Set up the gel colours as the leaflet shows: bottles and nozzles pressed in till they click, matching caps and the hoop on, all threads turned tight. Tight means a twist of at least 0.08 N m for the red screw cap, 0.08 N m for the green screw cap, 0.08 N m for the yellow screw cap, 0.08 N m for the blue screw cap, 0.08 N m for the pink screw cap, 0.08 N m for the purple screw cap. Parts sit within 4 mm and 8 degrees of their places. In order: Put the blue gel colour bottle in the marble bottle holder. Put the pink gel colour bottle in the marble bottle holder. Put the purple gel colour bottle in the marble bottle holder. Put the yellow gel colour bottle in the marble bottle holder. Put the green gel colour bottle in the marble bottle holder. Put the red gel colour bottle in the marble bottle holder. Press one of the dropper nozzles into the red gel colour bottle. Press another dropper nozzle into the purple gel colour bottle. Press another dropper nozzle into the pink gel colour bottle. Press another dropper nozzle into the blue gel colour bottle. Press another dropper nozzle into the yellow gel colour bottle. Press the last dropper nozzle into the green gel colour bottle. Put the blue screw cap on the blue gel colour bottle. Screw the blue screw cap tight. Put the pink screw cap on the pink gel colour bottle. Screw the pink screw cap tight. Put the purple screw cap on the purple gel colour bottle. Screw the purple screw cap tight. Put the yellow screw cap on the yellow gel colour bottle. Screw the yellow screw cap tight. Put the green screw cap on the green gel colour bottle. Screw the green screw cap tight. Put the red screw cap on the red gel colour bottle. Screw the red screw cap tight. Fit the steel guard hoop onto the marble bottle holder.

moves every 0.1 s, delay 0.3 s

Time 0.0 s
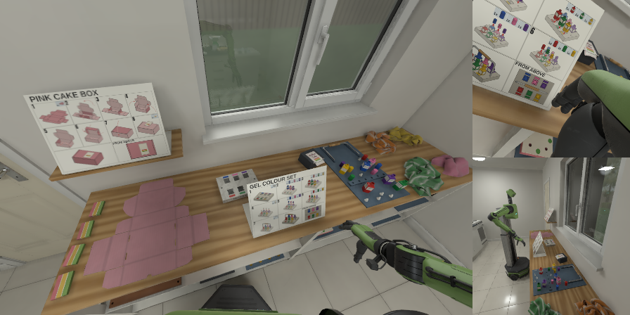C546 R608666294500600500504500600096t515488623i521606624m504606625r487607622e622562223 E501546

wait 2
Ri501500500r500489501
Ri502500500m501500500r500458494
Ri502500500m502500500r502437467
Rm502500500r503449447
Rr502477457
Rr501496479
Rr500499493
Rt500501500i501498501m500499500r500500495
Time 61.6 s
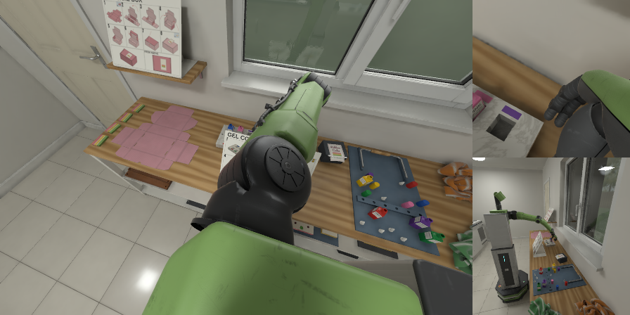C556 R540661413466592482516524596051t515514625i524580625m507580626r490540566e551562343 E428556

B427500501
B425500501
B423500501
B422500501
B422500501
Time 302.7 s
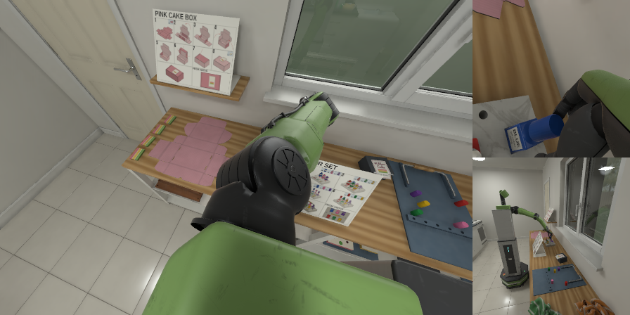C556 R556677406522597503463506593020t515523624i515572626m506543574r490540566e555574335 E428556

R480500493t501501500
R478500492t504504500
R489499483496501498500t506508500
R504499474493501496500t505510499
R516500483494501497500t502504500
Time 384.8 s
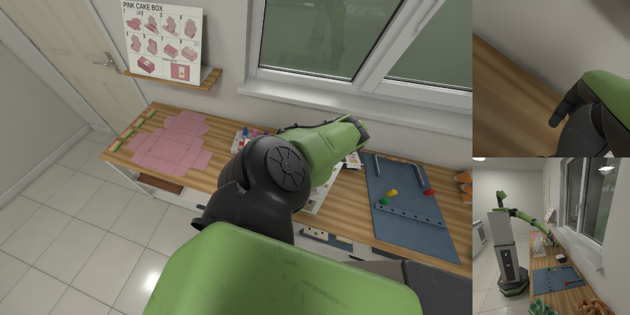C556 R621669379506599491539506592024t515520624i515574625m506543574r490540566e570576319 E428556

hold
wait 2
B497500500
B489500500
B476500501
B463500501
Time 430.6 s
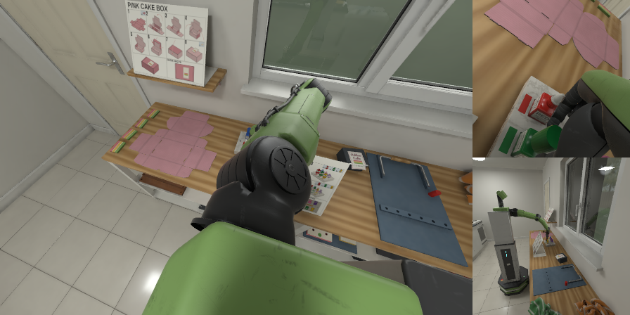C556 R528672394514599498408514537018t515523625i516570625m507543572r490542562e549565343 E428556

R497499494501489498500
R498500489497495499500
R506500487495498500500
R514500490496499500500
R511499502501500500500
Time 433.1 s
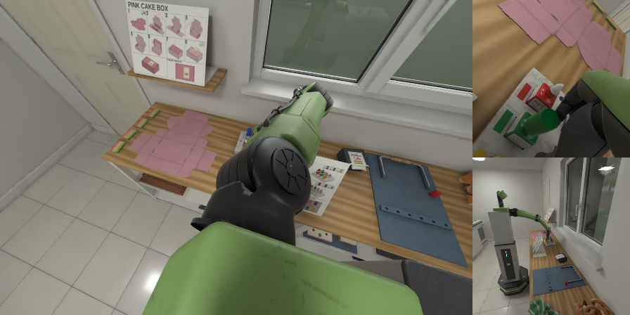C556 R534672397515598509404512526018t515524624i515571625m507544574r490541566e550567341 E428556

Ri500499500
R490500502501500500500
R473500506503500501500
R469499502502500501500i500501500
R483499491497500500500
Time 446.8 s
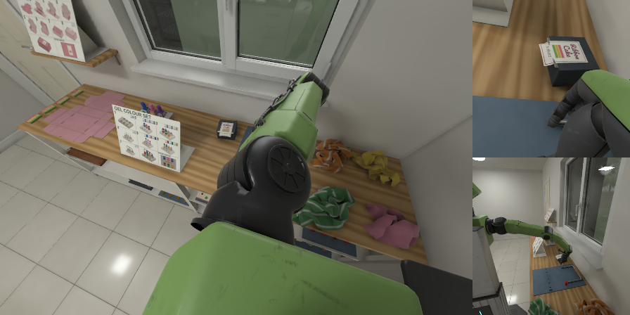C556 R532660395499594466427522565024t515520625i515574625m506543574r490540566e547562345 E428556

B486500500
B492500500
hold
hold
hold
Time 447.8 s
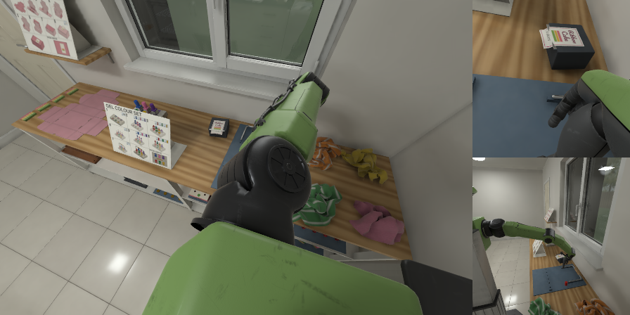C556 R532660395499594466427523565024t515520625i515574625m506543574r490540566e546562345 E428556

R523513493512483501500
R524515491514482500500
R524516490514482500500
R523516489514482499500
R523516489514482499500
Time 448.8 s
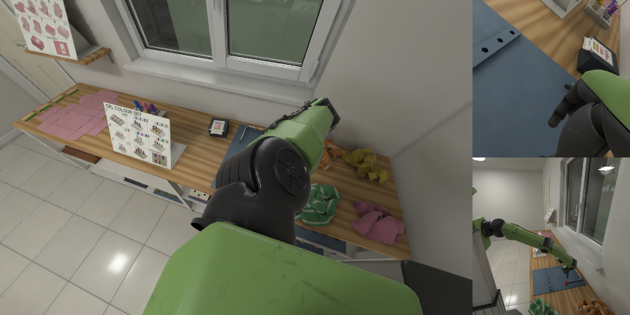C556 R553674389508599508403506523024t515520625i515574625m506543574r490540566e557576332 E428556

R502501498502498499500
R500500500
hold
R500502500
R499511500502502499500
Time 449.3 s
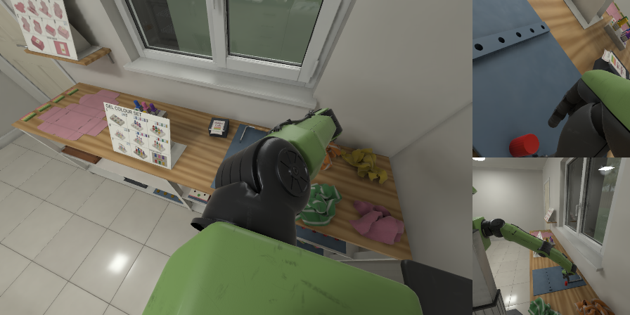C556 R557678386508598520401506511024t515520625i515574625m506543574r490540566e559579330 E428556

R497520499505504497500
R497525499508505497500
R498524499508505498500
R500519499507504499500
R500512499504502499500
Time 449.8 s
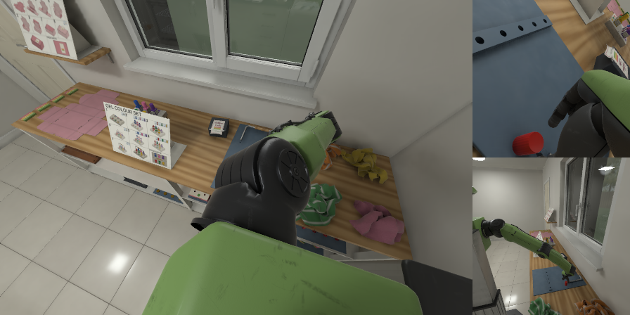C556 R557683386512596524401508515024t515520625i515574625m506543574r490540566e559583327 E428556

R500506499502501499500
hold
R499500500
Rt501505500i500496500
Rt501506500i500495500
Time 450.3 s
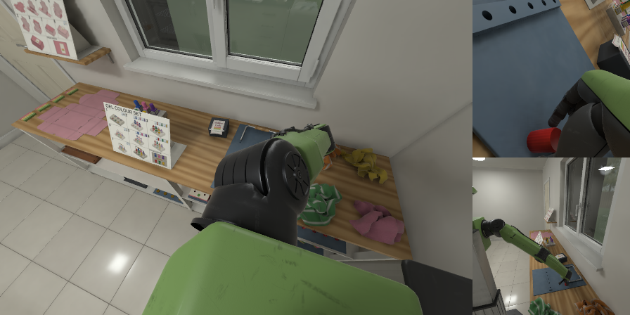C556 R557690386515594531403509520024t515520625i515574625m506543574r490540566e558588324 E428556

Rt500506500
Rt500505500i500495500
Rt500505500i500495500
Rt500505500i500495500
Rt500505500i500494500
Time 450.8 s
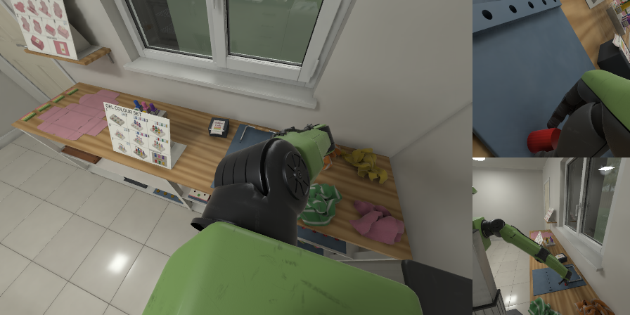C556 R557690386515594531402509520015t515526625i515569626m506543574r490540566e558588324 E428556

Rt500503499i500496499
Rt501507498i501492498m500500498r500500498
Rt501511496i502489496m500500497r500500497
Rm500500497
Rt500512497i501488497m500500497r500500497
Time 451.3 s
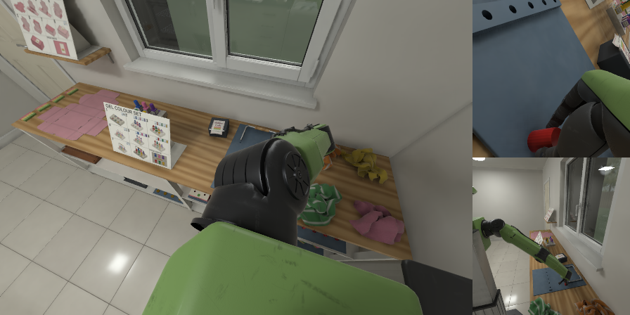C556 R557690386515594531402509520010t515529625i515566626m506543573r490540565e558588324 E428556

Rm500500497r500500497
Rt501512497m500500497
Rm500500497r500501497
R500498500
R501489501497498501500m500500497r500501497
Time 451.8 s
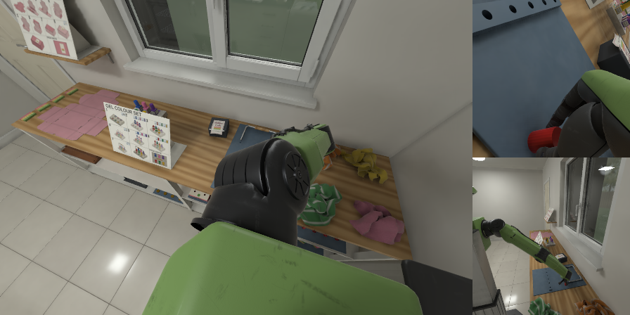C556 R557690386515594531402509520009t515530624i515565626m506543568r490540561e558588324 E428556

R498478502494496502500
R487469508492493502500
R473464515493490503500m500501498r500501499
R460463520494488504500
R452464522496487504500
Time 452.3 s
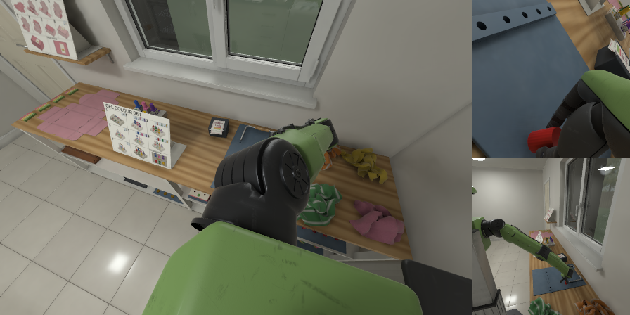C556 R555683387511596525401508514009t515530624i515565626m506543565r490542557e558581329 E428556

R447466522498487503500
R445466521499488502500
R445466520499488502500
R446465518499488502500
R446466517500488502500
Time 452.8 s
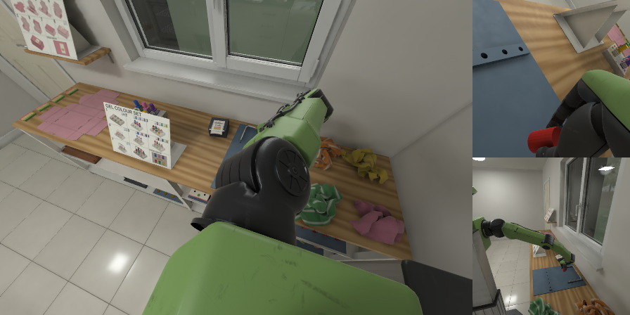C556 R530665399501598520400503492010t515530624i515565626m506544563r490543556e549568342 E428556

R446465516501489501500
R446464515501490501500
R446462513502490501500
R446461511502490501500
R447460509503490500500
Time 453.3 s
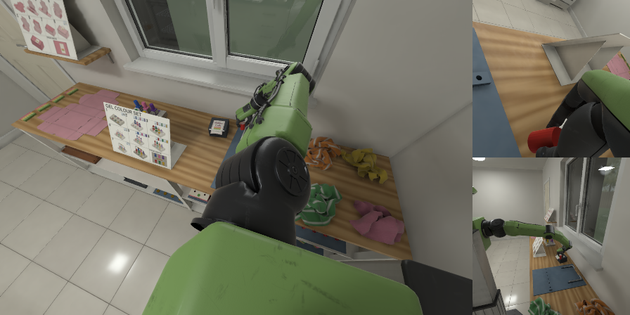C556 R502647408495598519404501472010t515530624i515565626m506544563r490543556e534556352 E428556

R448461507503490500500
R450461505504491500500
R458467503503493500500
R469474502503495501500
R484486501502497501500
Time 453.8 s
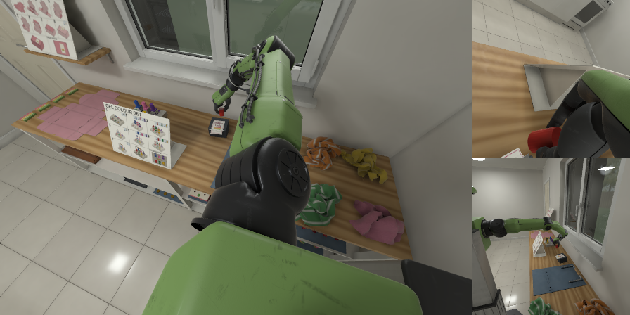C556 R475626413492597523411503455010t515530624i515565626m506544563r490543556e518544357 E428556

R495495500
hold
hold
hold
B503500500
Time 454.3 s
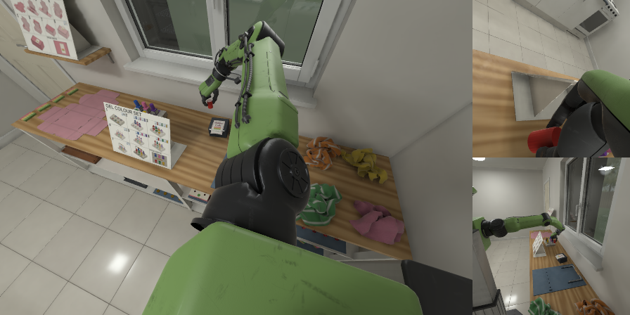C556 R466620414490596525413504451010t515530624i515565626m506544563r490543556e513540357 E428556

B509500500
B517500500
B525500500
B532500500
R498500500 B538500499
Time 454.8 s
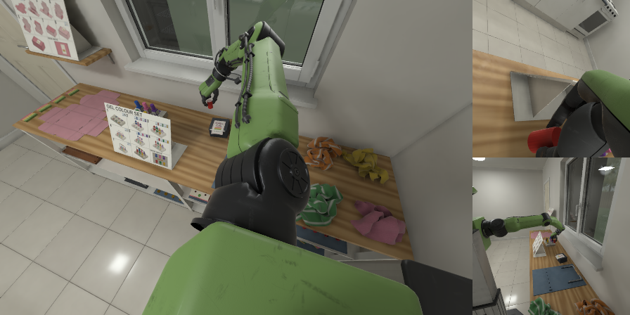C556 R466619414489596525413503451010t515530624i515565626m506544563r490543556e512540357 E428556

B544500499
B550500499
B555500499
Rt500511497i502487496m500501499r500501499 B560500499
B564500499
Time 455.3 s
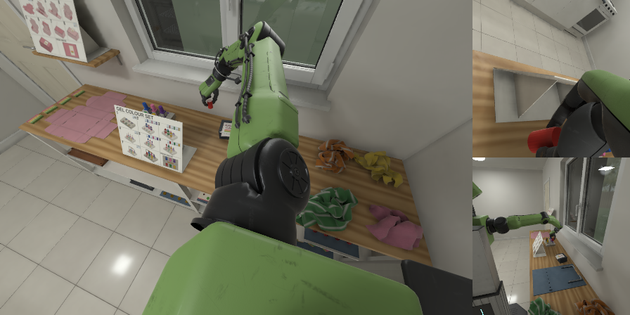C556 R466619414489596525413503451010t515530624i515565626m506544563r490543556e513540357 E428556

B568500499
B571500498
B574500498
B576500498
B577500499
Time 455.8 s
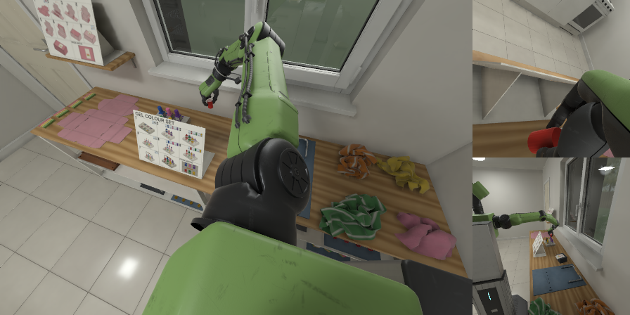C556 R466619414490596525413503451010t515529624i515565625m506545562r490543555e513540357 E428556

B576500499
B575500499
B575500499
B574500499
B570500499
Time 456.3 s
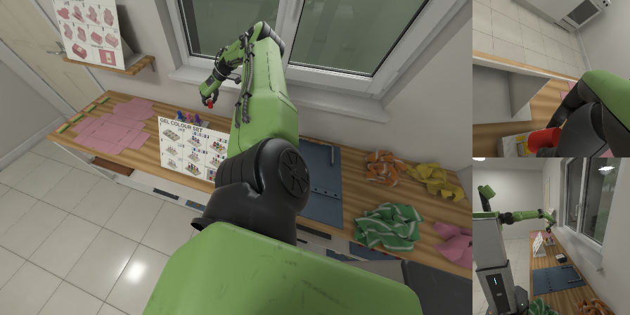C556 R467620414490596525413504451010t515529624i515565625m506545562r490543555e514540357 E428556

B567500498
B563500498
B559500499
B554500499
B549500499
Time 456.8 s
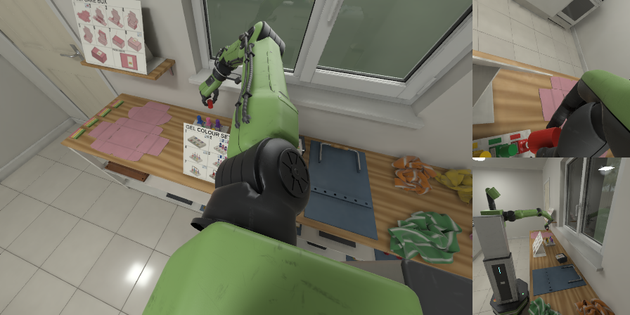C556 R467620414490596525413504451010t515529624i515565625m506545562r490543555e514540357 E428556

B542500499
B536500500
B529500500
B522500500
B515500500
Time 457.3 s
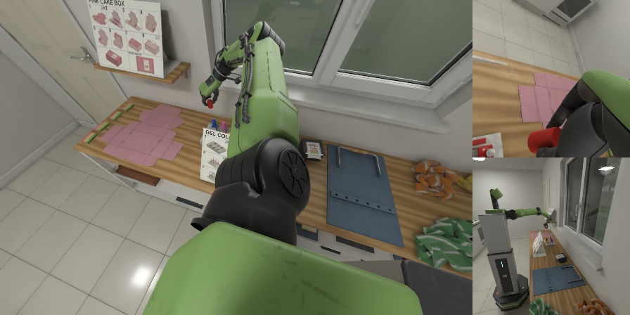C556 R467620414490596525413504451010t515529624i515565625m506545562r490543555e514540357 E428556

B508500500
hold
hold
hold
hold
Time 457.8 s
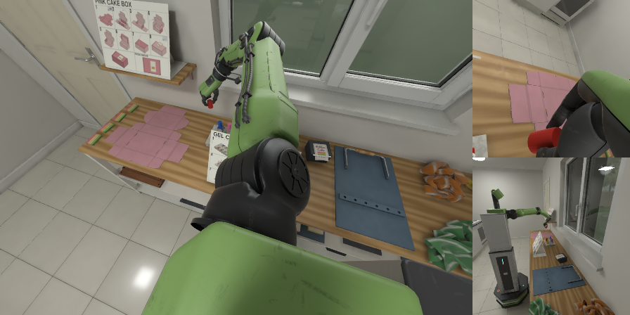C556 R467620414490596525413504451010t515529624i515565625m506545562r490543555e514540357 E428556

hold
hold
R500504500e500504500
R501510499e500511500
R500517500e500517500
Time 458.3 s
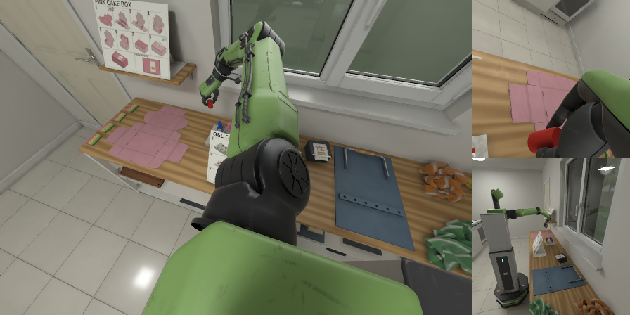C556 R467620414490596525413504451010t515529624i515565625m506545562r490543555e514540357 E428556

R500523500e500522500
R499529500e501524500
R500528500e501524500
R500525501e500524500
R500524501e500523500
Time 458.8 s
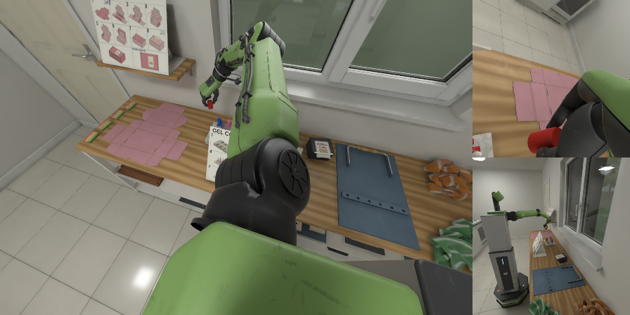C556 R467621414490596526413504451010t515529624i515565625m506545562r490543555e514540357 E428556

R499523501e500523500
R499523501e500523500
R499523501e500523500
R500523500e500523500
R500524500e500523500
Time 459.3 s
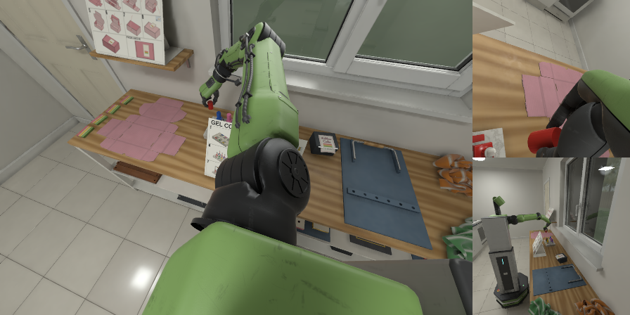C556 R467621414490596526413504451010t515529624i515565625m506545562r490543555e514540357 E428556

R500522500e500523500
R500518500e499522500
R500510501e499514500
Re499506500
R499500499
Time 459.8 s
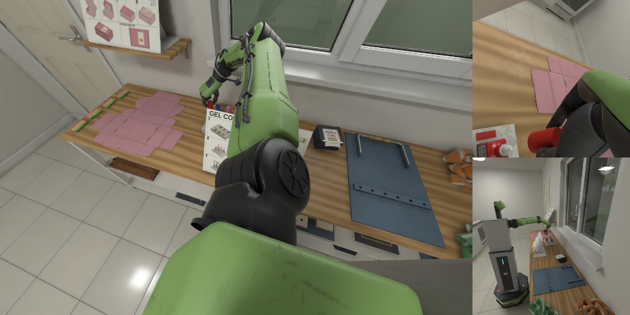C556 R467620414490596525413504451010t515529624i515565625m506545562r490543555e514540357 E428556

hold
hold
hold
R501493500500496500500
R502485500500492501500
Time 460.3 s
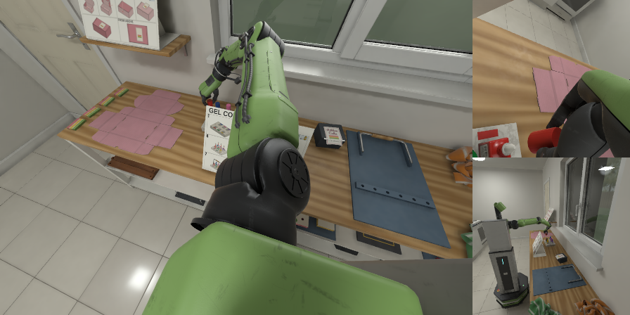C556 R466619414490596525413504451010t515529624i515565625m506545562r490543555e513540357 E428556

R502478500500489502500
R502475499500488502500
R502476499500489501500
R502481499500491501500
R501489499
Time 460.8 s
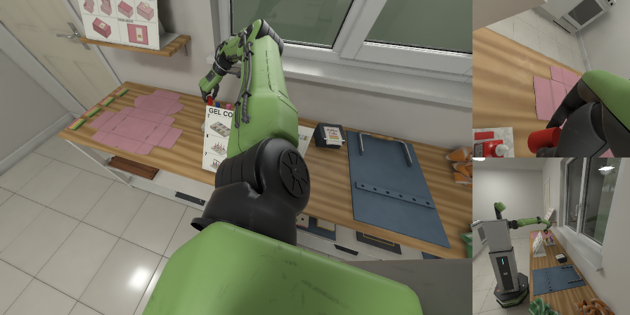C556 R467612414484596524420502439010t515529624i515565625m506545562r490543555e512538357 E428556

R500496499500498500500
hold
hold
R500502500
R500509500e500509500
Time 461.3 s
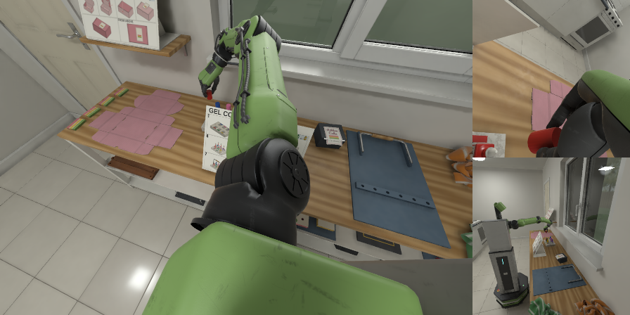C556 R467606414482596523426502433010t515529624i515565625m506545562r490543555e510537357 E428556

R500518500e500518500
R500524500e500524500
R500526501e501524500
R500525500e501524500
R500520500t502512497i502488497e500523500
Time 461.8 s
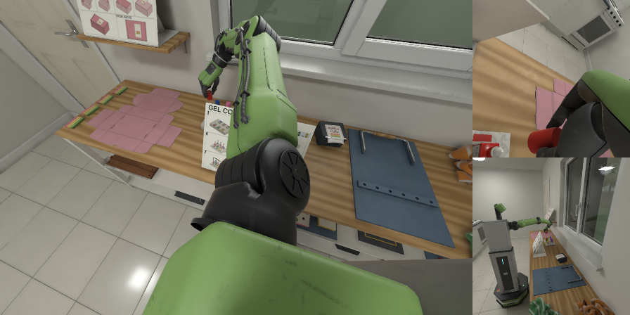C556 R467607414482596523426502433010t515529624i515565625m506545562r490543555e511537357 E428556

R499512500e499515500
hold
hold
hold
hold
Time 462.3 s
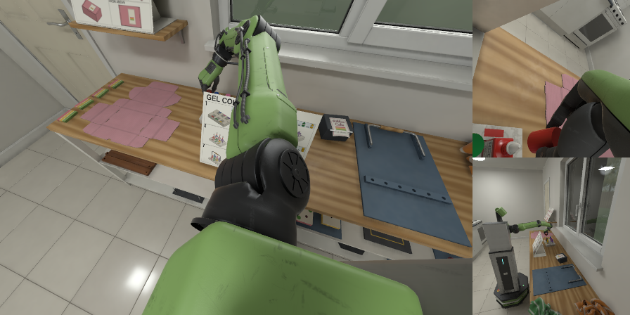C556 R467606414482596523426502433010t515530624i515565626m506545562r490543555e510537357 E428556

hold
R500508500501502500500
R501516500501504500500
R501518500501505500500
R500516500501504500500
R500509500501503500500
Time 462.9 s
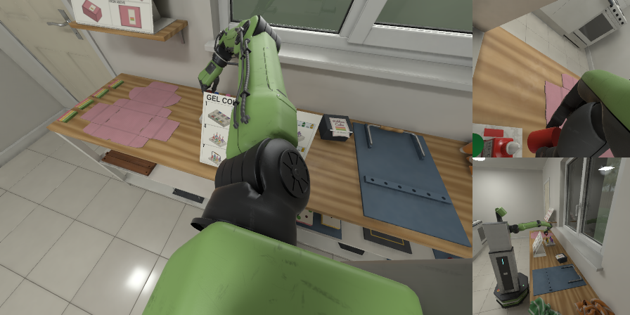C556 R467608414482596523425502434010t515530624i515565626m506545562r490543555e511538357 E428556

hold
hold
hold
R499503499t501517495i503483494m500500501
R498506499501501501500t501518494i503481493
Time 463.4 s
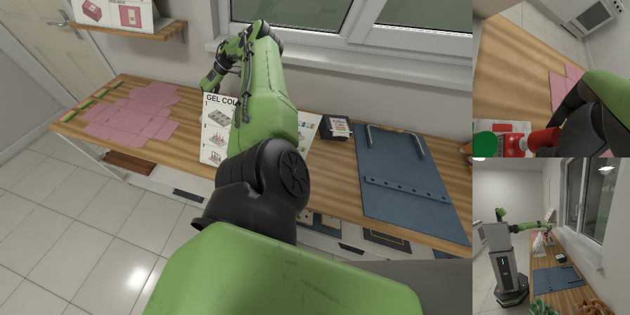C556 R468614414483595526421503438010t515530624i515565626m506545562r490543555e513539357 E428556

R499509499501503501500t501519494
R500511499501504500500
R500511499501504500500
R500511499501504500500t502519494
R500509499501504500500
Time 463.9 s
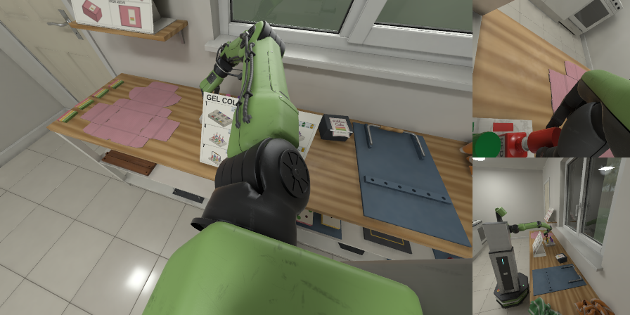C556 R467617414484595527419503441010t515530624i515564625m506545563r490543555e514540357 E428556

R500508499501503500500
R499506500501502500500
R499504500499504498500
R497502502491516491500
R496502503485530484500
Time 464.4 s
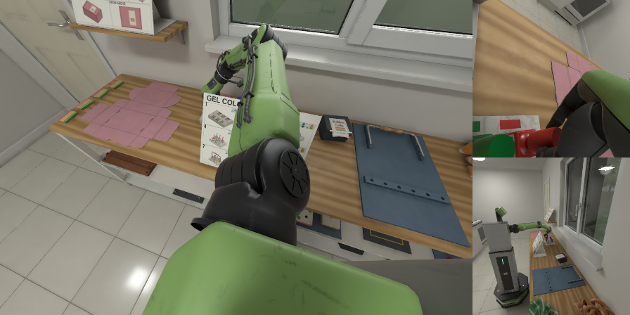C556 R467622414485594529416504446010t515530624i515564625m506545563r490543555e515541357 E428556

R496502503482536485500
R497502503484537491500
R499502503485537496500
R500502503487534499500t502515496i502487496
R501502501491522500500t501505499i501496499
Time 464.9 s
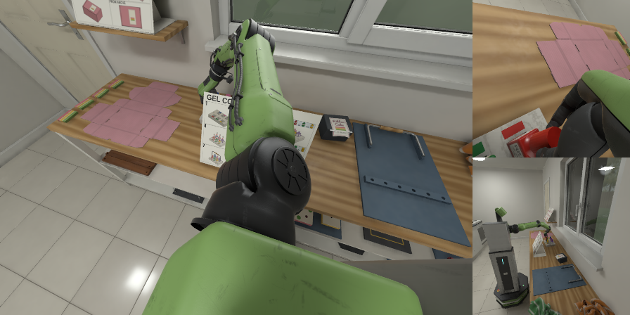C556 R467622414512599507402513488010t515529624i515563625m506545563r490543555e507538358 E428556

R501502500t500499500i500501500
Rt500498500i500502500
Rt501497500i500503500
Rt501497500i500503500
hold
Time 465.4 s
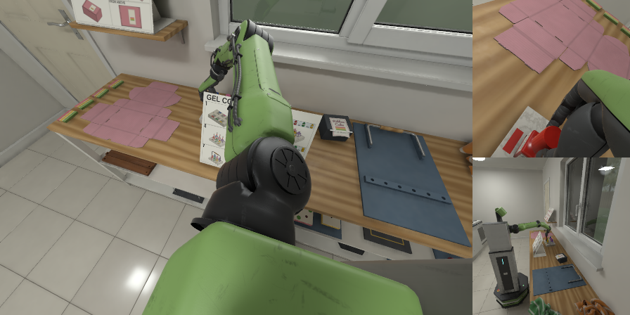C556 R467622414512599490403513518013t514527625i515565625m506545563r490543555e507539357 E428556

Rt500498500m500499503r500499503
Ri500501501m500499506r500497506
Ri500502501m500500506r500497507
R499500500501498500500m500500504r500498506
R499499499506486500500m500500502r500500504
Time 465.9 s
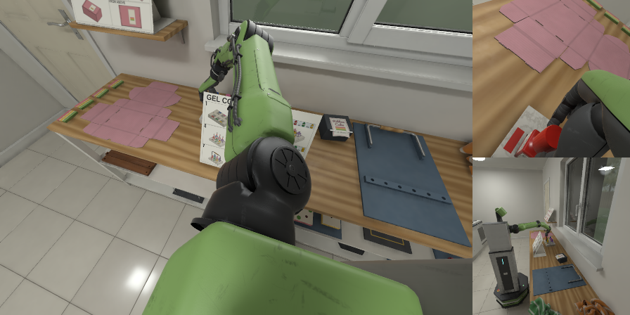C556 R467622414512599490403514518018t515524625i515569625m506544566r490542558e507539357 E428556

R499498498511473500500m500500502r500500503
R500498497513466501500m500500502
R501499496514464504500m500500502
R503500496517463512500m500500502
R505500496517464517500m500500502
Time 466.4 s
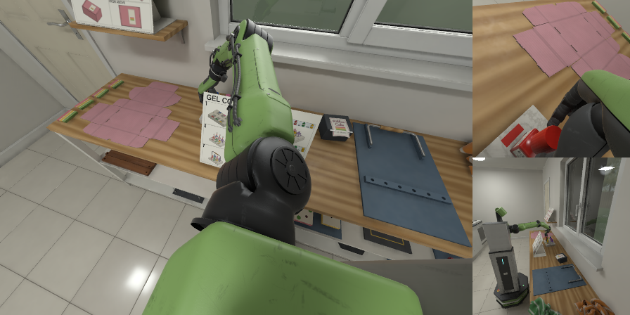C556 R467622414512599506402513488019t515523625i515570626m506544571r490540565e506538357 E428556

R508500493509477514500
R509499491499490506500m500500501
R513500496m500499501
R516500503499500500500
R507500508503501500500
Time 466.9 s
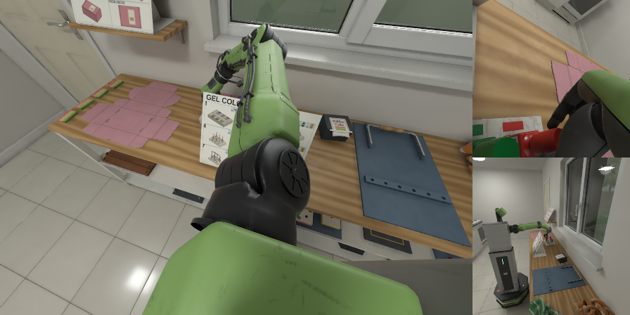C556 R468622412485596525416501446019t515523625i515570626m506544573r490540566e516541357 E428556

R492499511507502499500
R487500516511503498500i499497499
R487501519512503498500i499494499
R482501505506502499500i499492499
R475500488499500500500i500495499
